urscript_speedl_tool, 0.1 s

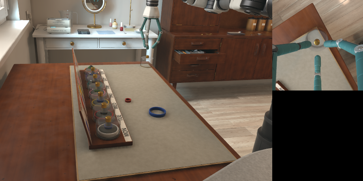R 85 324 1339, 0 100 0, 70 0 -72, 32, tips 0 -23 199, 20 11 200, -19 11 199. Base. Camera 438, 2 40 92, 100 -6 0

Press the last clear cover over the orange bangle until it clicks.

speedl(in_tool([0.000, 0.000, 0.000, 0.00, 0.00, 0.00]), a=5)
rq_move(208)
set_thumb([0.000, 0.000, 0.000])
set_index([0.000, 0.000, 0.000])
set_middle([0.000, 0.000, 0.000])
set_base([0.000, 0.000, 0.00])
